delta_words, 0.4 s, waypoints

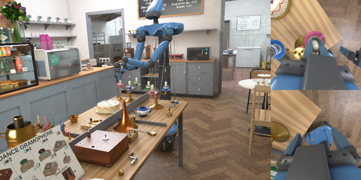R -239 536 2713, 0 100 1, -38 -1 93, 94. L -200 448 2527, -32 94 -11, -27 2 96, 22. Base. Camera 709, -1 23 97, 100 5 0

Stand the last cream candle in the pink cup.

R right 0 tipaway 0 L right 1 down 22 near 1 tipaway 1 open 16 B500500500
